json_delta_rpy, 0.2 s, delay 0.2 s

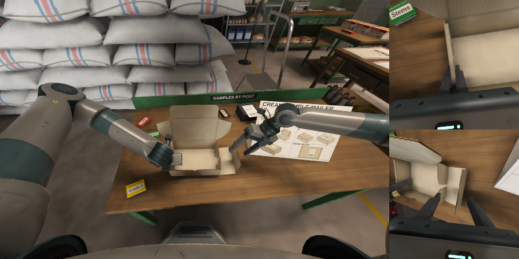R 480 -213 113, -1 42 -91, 2 -91 -42, 80. L 461 120 21, 34 1 -94, 3 -100 0, 9. Base. Head 0 49. Camera 134 -1 673, 66 0 -75, 0 -100 0

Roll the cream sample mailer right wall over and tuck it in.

{"right": {"position": {"x": -3.6, "y": 9.2, "z": -41.8}, "grip": 0.56}, "left": {"grip": 0.06}}
